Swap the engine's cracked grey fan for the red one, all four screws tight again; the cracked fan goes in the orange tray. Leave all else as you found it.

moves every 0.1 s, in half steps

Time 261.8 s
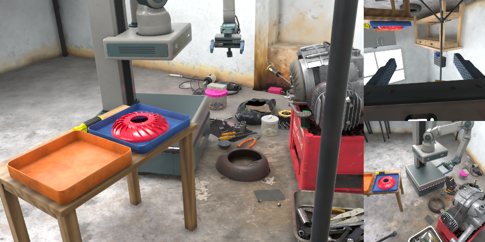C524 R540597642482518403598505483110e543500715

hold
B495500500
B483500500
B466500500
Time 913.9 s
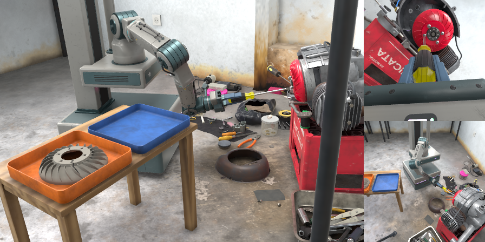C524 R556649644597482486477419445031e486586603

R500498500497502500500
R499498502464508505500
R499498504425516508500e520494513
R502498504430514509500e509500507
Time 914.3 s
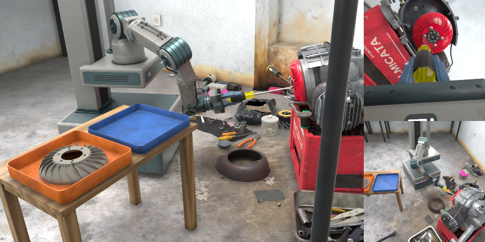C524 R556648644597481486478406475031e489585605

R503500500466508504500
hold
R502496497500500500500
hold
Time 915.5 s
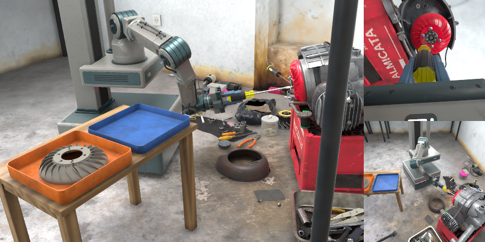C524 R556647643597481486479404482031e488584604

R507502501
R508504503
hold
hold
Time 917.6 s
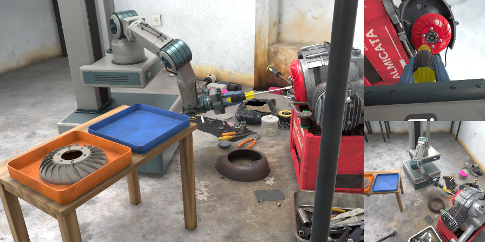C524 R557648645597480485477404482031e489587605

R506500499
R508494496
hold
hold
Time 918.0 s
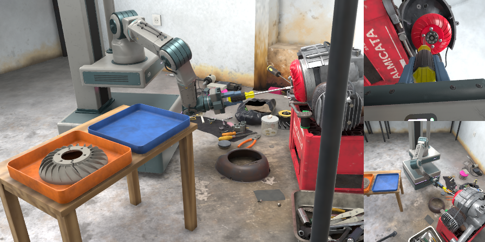C524 R556648644597481485478404482031e489585605

hold
R506498499
R503498500
hold
R503500502
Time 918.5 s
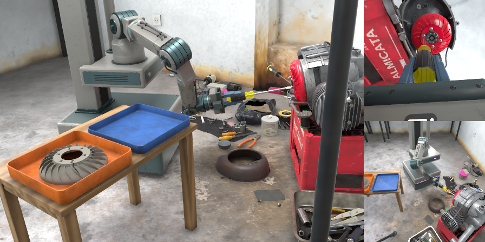C524 R556648644597481485479404482031e489585605

R503502502
R505504504
R505504504
R505504504
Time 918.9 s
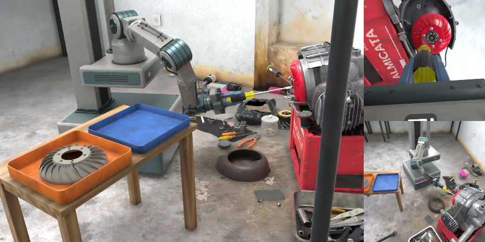C524 R557648645597480484477404482031e489586605

R505504504
hold
R507498501
R506490495
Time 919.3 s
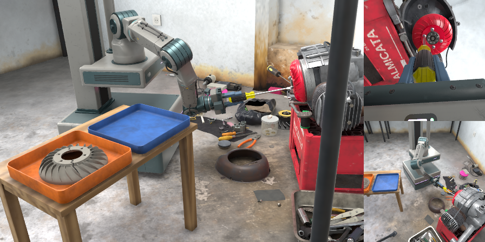C524 R557648645597481485479404482031e489586605

hold
R502496497
hold
hold
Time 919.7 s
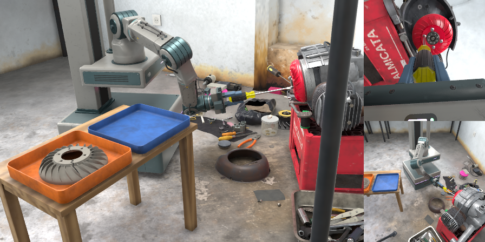C524 R557648644597482486480404482031e489585605

R503498500543492493500e472516484
R503498500587484486500
R503500500612480483500
R503500500613480482500
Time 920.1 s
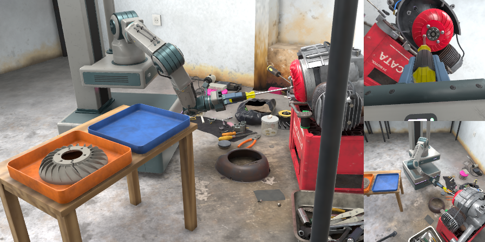C524 R557648644597482486477424439031e482589601

R503500500613480482500e439540481
R503498500612478483500
R503498500613478484500
R503500500613480482500e446542488
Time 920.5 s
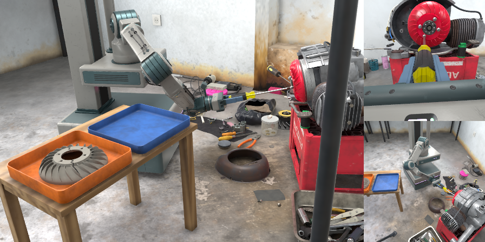C524 R557649644597482486486503401031e471596598

R503498500615480483500
R503498500613480484500
R503496500613478484500e468524498
R503498500613480482500e483516502
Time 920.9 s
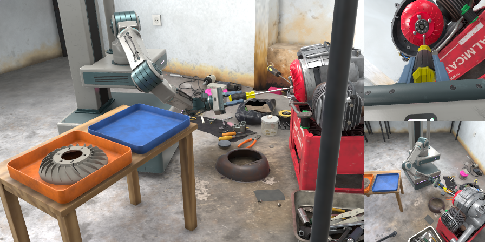C524 R558649645597482486504573432031e461603596

R503498500613480482500e503502502
R503498500612480483500e503500502
R503498500612478483500e504498501
R501496498615478483500e496504499
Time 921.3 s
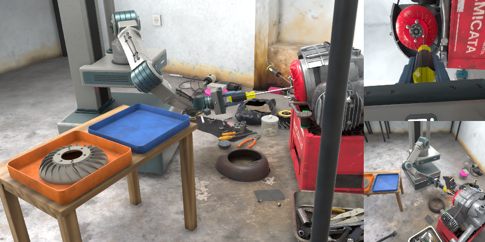C524 R558648645597482486519598505031e461604597

R501496498615478483500e498502499
R501498498606480484500e500502500
R501498498569488490500
R501498498529496495500e504500501
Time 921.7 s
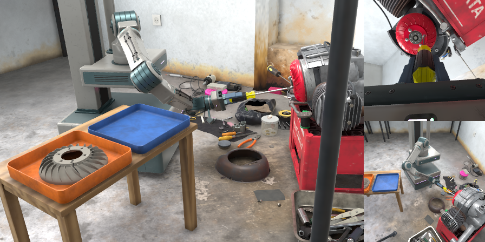C524 R558648645597482486523577560031e460604596

R494500501e509494502
R489502501493502499500e514488501
R489502501452510506500e529480502
R494502501406518513500
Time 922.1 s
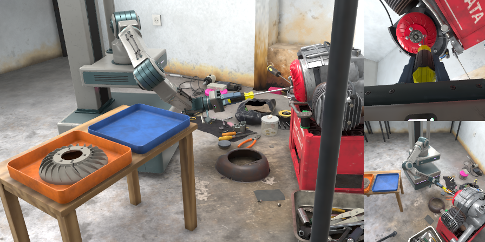C524 R556649645597482486523587545031e463601596

R500500503381524516500
R502500501375524517500
R503500500375524517500
R501498498377524518500e547468514
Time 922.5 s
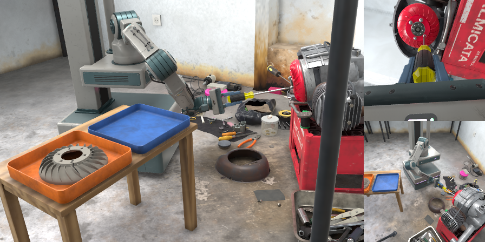C524 R556649645597481486512591459031e475594599

R502500501377524518500
R502500501375524517500
R503500500375524517500
R501500498375526517500e555472530
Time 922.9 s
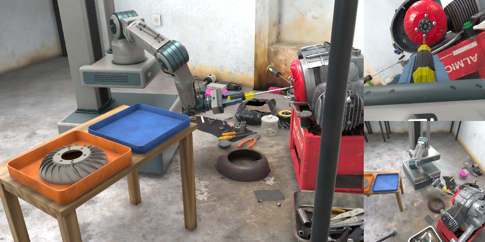C524 R556649645597481486492528404031e486587603

R500500500375526517500e532484517
R500500500375524517500e511496506
R500500500377524518500e498500499
R502498501384522516500e491502495
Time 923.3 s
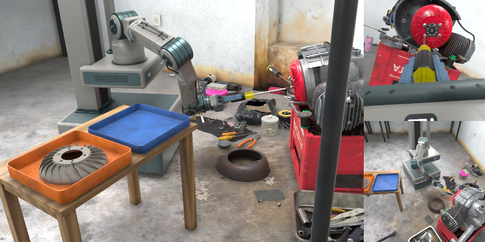C524 R556648645597482486478445420031e490585606

R503498500416516511500e495502496
R504498498452510506500
R504498498480504502500
R501496498
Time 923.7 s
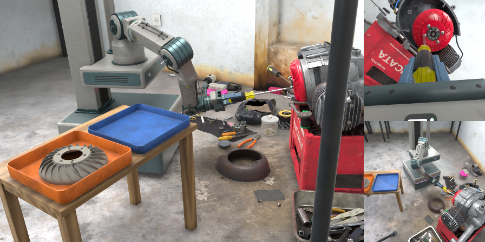C524 R557648645597482486477422442031e490585606

R501496496
hold
R499496494
hold
